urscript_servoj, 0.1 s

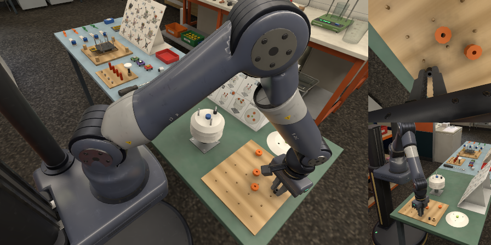R joints 39 56 82 0 42 -24, 438 -304 29, 0 1 -100, 26 97 0, 13. Torso joints 584. Base. Camera 11 -330 644, 45 52 -72, 77 -64 2
servoj([0.6793, 0.9854, 1.4361, 0.0032, 0.7271, -0.4172])
rq_move(226)
set_torso([0.584])
set_base([0.000, 0.000, 0.0000])

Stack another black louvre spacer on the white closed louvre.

servoj([0.6790, 0.9779, 1.4371, 0.0031, 0.7347, -0.4169])
rq_move(235)
